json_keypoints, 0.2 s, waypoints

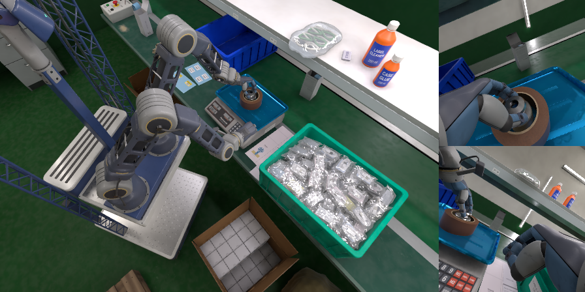R 571 298 190, 1 62 -79, 58 64 50, 0, tips 18 37 68, 15 41 104, 5 36 62, -8 34 56. L 512 521 164, 44 -16 -88, -35 -94 -1, 27, tips 13 -18 104, 19 -61 105, 5 -56 104, -8 -36 47. Camera 706 -288 1036, -23 46 -86, 93 37 -5
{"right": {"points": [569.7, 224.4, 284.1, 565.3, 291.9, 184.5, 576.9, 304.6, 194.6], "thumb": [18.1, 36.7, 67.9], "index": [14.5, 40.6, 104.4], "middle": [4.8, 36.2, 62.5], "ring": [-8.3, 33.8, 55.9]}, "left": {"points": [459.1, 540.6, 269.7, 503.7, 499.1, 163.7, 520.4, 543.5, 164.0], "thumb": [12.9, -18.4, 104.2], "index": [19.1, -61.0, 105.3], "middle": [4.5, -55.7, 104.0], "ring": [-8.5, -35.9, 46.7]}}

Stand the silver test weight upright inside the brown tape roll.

{"right": {"points": [569.8, 224.4, 284.1, 565.3, 291.9, 184.5, 577.0, 304.6, 194.6], "thumb": [18.3, 37.0, 68.4], "index": [14.0, 40.4, 105.0], "middle": [4.8, 36.2, 62.4], "ring": [-8.2, 33.9, 56.1]}, "left": {"points": [457.6, 540.6, 267.2, 505.3, 505.9, 161.5, 516.7, 536.3, 161.6], "thumb": [19.2, -57.2, 85.3], "index": [17.0, -37.0, 97.2], "middle": [4.9, -44.2, 99.9], "ring": [-8.4, -35.2, 47.2]}}
